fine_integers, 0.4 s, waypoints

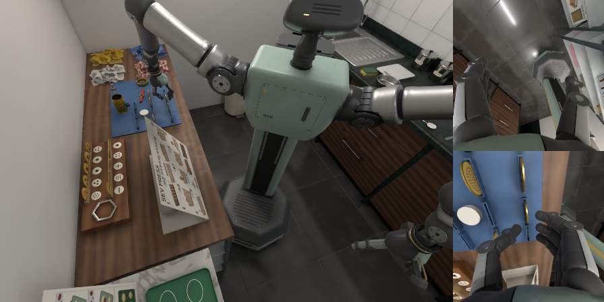R -127 -652 896, -7 11 -99, -61 78 13, 24, tips 0 -21 145, 23 20 147, 0 20 146, -23 20 147. L 434 372 1035, 0 0 -100, 0 -100 0, 126, tips 0 76 145, 23 -74 147, 0 -74 147, -23 -74 147. Base. Camera 730 -34 1706, -59 -16 -79, -32 95 4
-12663,-65213,89626,10025,-29376,-2036,2364,0,-2136,14509,2303,2004,14667,0,1998,14650,-2303,2005,14703,43447,37233,103508,31408,3,-31,12610,0,7575,14486,2303,-7408,14653,0,-7408,14653,-2303,-7408,14653,0,0,0

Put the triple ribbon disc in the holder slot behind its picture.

-13121,-65159,87714,9995,-29340,-2035,2445,0,-2230,14479,2303,1993,14673,0,1977,14676,-2303,2015,14698,43471,37176,103522,31404,-1,-37,12610,0,7575,14486,2303,-7410,14652,0,-7410,14652,-2303,-7410,14652,-8,-6,0
